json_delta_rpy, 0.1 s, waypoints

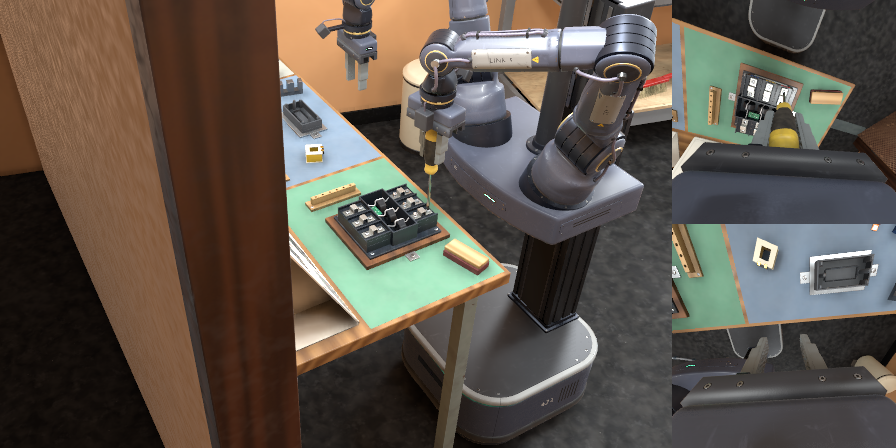R 340 -290 1028, 0 0 -100, 0 -100 0, 45. L 385 96 1060, 0 0 -100, -24 97 0, 29. Base. Camera 1146 1092 1915, -36 -67 -64, -88 48 0

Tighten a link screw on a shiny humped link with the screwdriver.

{"right": {"position": {"x": -0.5, "y": -0.6, "z": -0.2}, "rotation": {"roll": 0.0, "pitch": -0.1, "yaw": -0.4}}, "left": {"position": {"x": -0.9, "y": 0.3, "z": 4.9}, "rotation": {"roll": -0.2, "pitch": -0.1, "yaw": 14.0}, "grip": 0.00}, "base": {"forward": -0.1, "left": 0.4, "turn_left": 0.0}}
